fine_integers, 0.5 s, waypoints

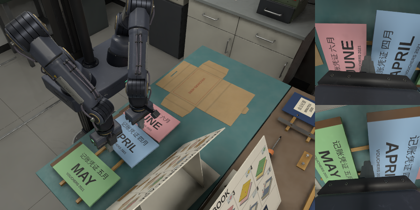R 431 -276 50, 0 -1 -100, 9 100 -1, 0. L 445 -114 50, 0 2 -100, -9 -100 -2, 0. Base. Camera 935 -561 902, -45 51 -74, 75 66 0
43131,-27620,5039,1376,31377,-197,0,44534,-11406,5014,-31227,1345,3,0,0,0,0

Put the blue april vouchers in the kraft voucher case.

41038,-15636,6160,6775,30689,-51,0,47557,-1354,6099,-30656,6664,-59,0,-9,-10,-4
